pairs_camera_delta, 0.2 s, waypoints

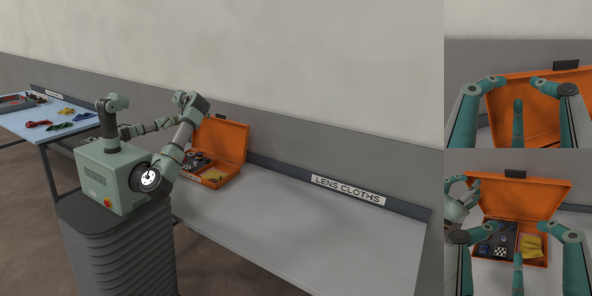R -122 -164 1700, 35 36 87, 59 64 -50, 73, tips 0 -45 146, 39 22 146, -38 22 146. L -165 -211 1973, 78 -23 59, 56 -16 -81, 46, tips 0 31 146, 27 -16 147, -27 -15 147. Base. Camera 966, 1 -90 -43

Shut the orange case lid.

R: position x=+1 y=+1 z=+0 grip=+1 thumb thumb_x=+0 thumb_y=+0 thumb_z=+0 index index_x=+0 index_y=+0 index_z=+0 middle middle_x=+0 middle_y=+0 middle_z=+0 | L: position x=+16 y=-11 z=+11 rotation rx=-0.1 ry=+0.9 rz=+0.4 grip=-1 thumb thumb_x=+0 thumb_y=+0 thumb_z=+1 index index_x=+0 index_y=+0 index_z=-1 middle middle_x=+0 middle_y=+0 middle_z=+1 | base forward=+0 left=+0 turn_left=+0.0
